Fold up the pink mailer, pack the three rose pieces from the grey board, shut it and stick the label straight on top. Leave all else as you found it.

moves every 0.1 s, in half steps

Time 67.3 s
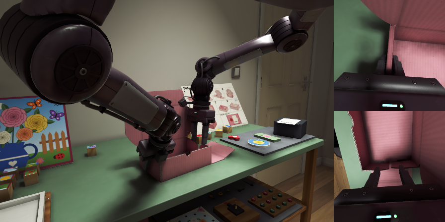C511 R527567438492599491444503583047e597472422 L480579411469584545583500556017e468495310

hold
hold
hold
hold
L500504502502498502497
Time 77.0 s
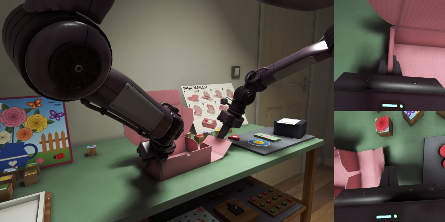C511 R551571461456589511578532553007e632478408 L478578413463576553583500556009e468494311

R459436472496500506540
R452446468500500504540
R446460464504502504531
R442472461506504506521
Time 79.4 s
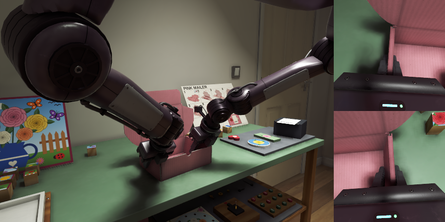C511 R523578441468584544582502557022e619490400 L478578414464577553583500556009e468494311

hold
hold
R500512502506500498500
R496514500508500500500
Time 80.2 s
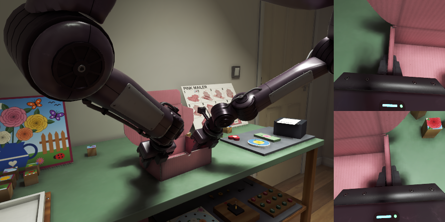C511 R523578443464577552583500556010e619490400 L478578414464576553583500556009e468494312

R492532508517498511500
R492536508517500511500
hold
hold
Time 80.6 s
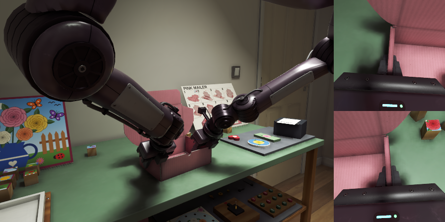C511 R523578443464576554583500556010e618491400 L478578414464577553583500556009e468494312

R494534506508498508503e482508497
R496530504504500504505e486504501
R498524502496500498500
R500516500490500492500
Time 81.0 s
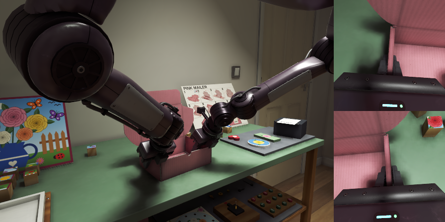C511 R524579442466581549583501556015e619490401 L478578414464577553583500556009e468494312

R500508500490500492500
R500502502494500494493
hold
hold
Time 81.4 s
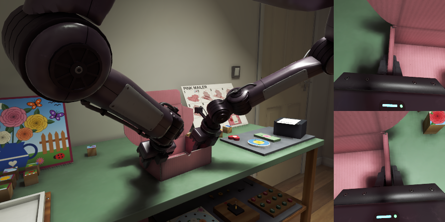C511 R524579442470584545583500556011e618490401 L478578414464577553583500556009e468494311

R498498500500500502500
R500498502500502500497
hold
R500500502502500502500
R498504504504500504500
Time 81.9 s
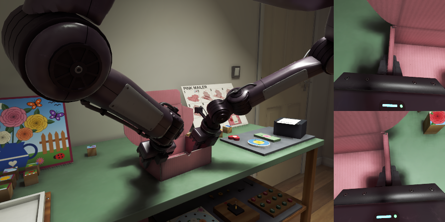C511 R524579442470584545583500556009e618490401 L478578414464577553583500556009e468494311

R498508504508500506500
R496516506515500511500
R496524508519500513504
R496528508521500513500
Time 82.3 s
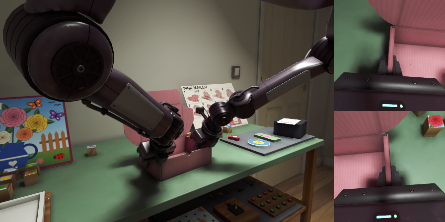C511 R523579443466580550583500556009e618490401 L478578414464577553583500556009e468494312

R496532508521500513500
R496530508521500515500
R498530508521500515500
R498530508521500515500
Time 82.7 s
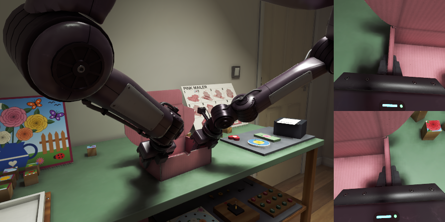C511 R523578444464576554583500556010e618490400 L478578414464577553583500556009e468494312

R498530508519500513500
hold
hold
R500532502506500508514 L498518496498500500514
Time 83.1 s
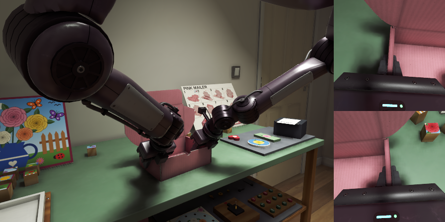C511 R523578444463574556583499556009e618490400 L478578414464577553583500556009e468494312

R502528500498500502519 L498516496494500496519
R502522498490500494500 L500512496488500495500
R504514496485500489500 L502508498484500491500
R504504496488500491500e496496504 L502500500490500492500
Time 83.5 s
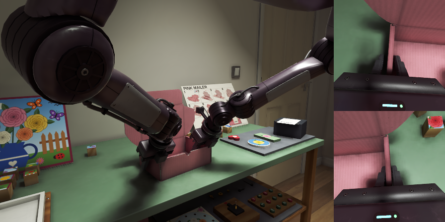C511 R523579443468582548583500556021e618491400 L479579413468582547583500556028e469495311

R502488496494500496500 L502494498496500496500
R504466494498500500500 L504484494e492494500
R508448492 L504478492500500500500
R514430491 L504470494
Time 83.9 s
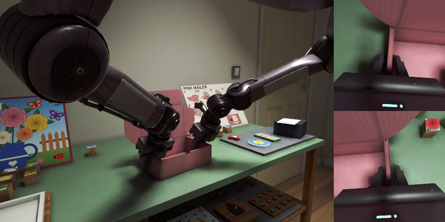C511 R524573443470584545583500556028e622489401 L479576413469584545583500556028e467494310

R526420495500502500510 L504462496500504500503
R552430504498502498500 L500454494498514502500
R577450510496504498524e564466499 L500448490496526504500
R593472516492506496500e564462499 L491444484494540506500
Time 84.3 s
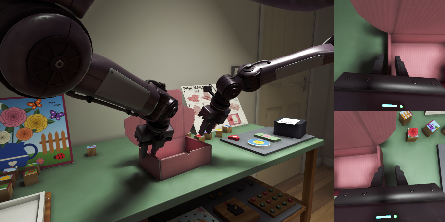C511 R535558443471585544584501554029e635483401 L479566412473584547588502547029e463492305

R599490519490506494537 L483446479492550508500
R601498521488508493500 L473454473490560510500
R601498525484510493521 L465460470490566510500e451456474
R599500529484510491500 L458466468490568508500
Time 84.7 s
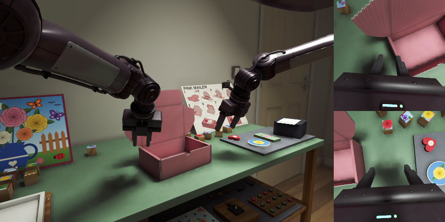C511 R557556448477590537587502549079e646474400 L474555406488586550599511504031e454484297

R598502534484512491514 L454470468490570508500
R596500534484512491500 L456474466488570509500
R598500534484510491513 L460474468488570511500
R598504536484510491500 L465478472490566508500
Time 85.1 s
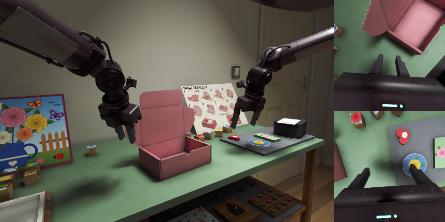C511 R578556456486595527591501542105e652467401 L465549400507589544586517452031e444473295

R594508534486510493500e507476514 L471482475492560508500
R579524528488508495500 L479486483492552508500
R561542519490508494500 L485490489492542506500
R533542511494504494500 L492496492496526502500
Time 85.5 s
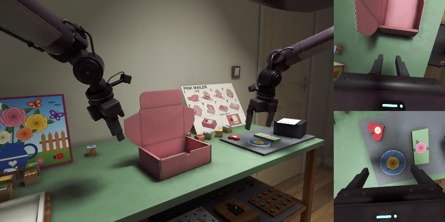C511 R596562462492598518594501535106e653464403 L459546396518592534559518421031e440468299

R510532504496502496500 L498498496498510500500
R502516496
L500498496500500500500
hold
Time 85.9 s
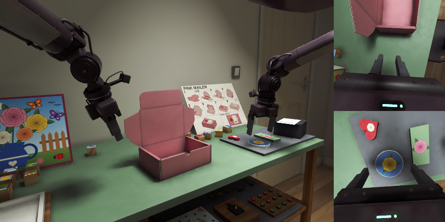C511 R597566463494599516594500534106e651467403 L459546396519593532555517418031e440468300

hold
R500500500
hold
L500500498
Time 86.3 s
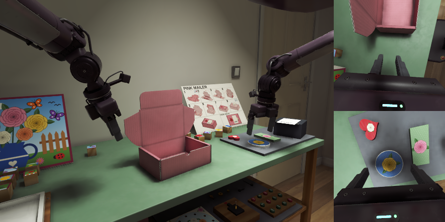C511 R597567463494599516594500535106e650467403 L459546395519593532555517419031e440468300

L500500496
hold
hold
hold
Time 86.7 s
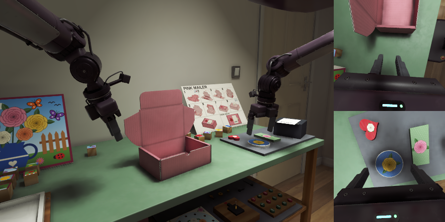C511 R597567463494599516594500534106e650467403 L459546395519593532556517419031e440468300

R500514496
R500530496
R502542496
R502546496 L500498498
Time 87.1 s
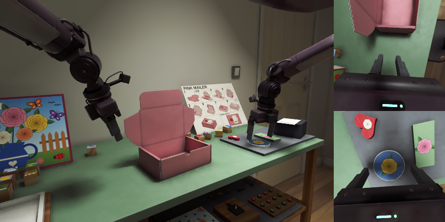C511 R598574463494599516594500534106e648470403 L459546395519593532556517419031e440468300

R500540496
R500528498
R500514498
hold
